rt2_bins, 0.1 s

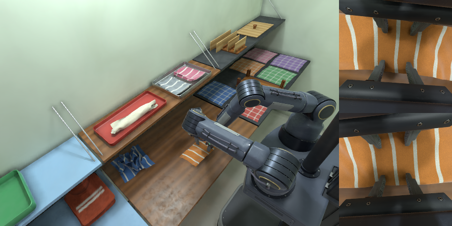R 429 26 15, 17 0 -98, 3 -100 0, 49. L 513 27 16, -17 0 -99, -3 100 0, 50. Base. Camera 50 659 1013, 55 -48 -69, -72 -69 -10

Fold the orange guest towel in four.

0 128 128 128 128 128 128 142 128 128 128 128 128 128 139 128 128 128
